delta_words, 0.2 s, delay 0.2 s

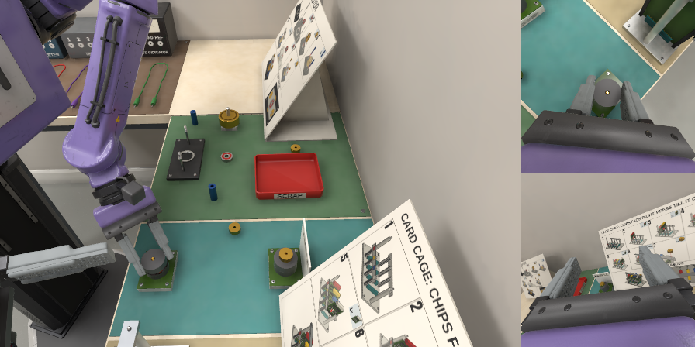R -133 271 103, 95 8 29, 26 26 -93, 94. L -197 525 301, 36 79 -49, -80 0 -59, 41. Base. Camera 1380, -1 72 69, 100 2 0

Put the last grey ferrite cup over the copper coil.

R right 0 L down 6 tipaway 0 close 9 B500500500
